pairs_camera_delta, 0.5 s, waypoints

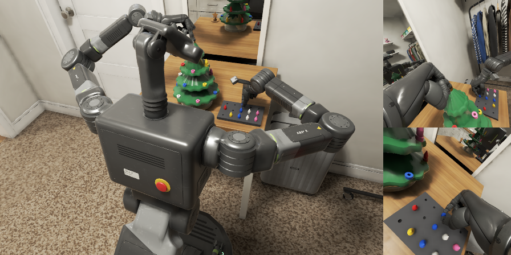R 234 -112 1175, -11 70 71, 6 -70 71, 3, tips 15 33 125, 16 57 126, 7 44 74, -10 40 66, -21 39 60. L 1 -352 1035, 62 65 44, -75 65 8, 0, tips 21 -44 80, 17 -50 125, 6 -44 74, -10 -40 66, -22 -39 60. Base. Camera 1596, -7 -71 -70

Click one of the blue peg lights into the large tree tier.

R: position x=-3 y=-13 z=-12 rotation rx=+0.1 ry=+0.1 rz=+0.3 grip=-3 thumb thumb_x=+2 thumb_y=+14 thumb_z=-5 index index_x=+3 index_y=-16 index_z=-7 middle middle_x=+0 middle_y=+0 middle_z=-5 ring ring_x=+0 ring_y=+0 ring_z=-5 little little_x=+1 little_y=+1 little_z=-5 | L: position x=+1 y=+1 z=+1 rotation rx=-0.1 ry=-0.1 rz=+0.1 thumb thumb_x=-1 thumb_y=+0 thumb_z=+0 index index_x=-1 index_y=-5 index_z=+1 middle middle_x=+0 middle_y=+0 middle_z=+0 ring ring_x=+0 ring_y=+0 ring_z=+0 little little_x=+0 little_y=+0 little_z=+0 | base forward=+0 left=+0 turn_left=+0.0
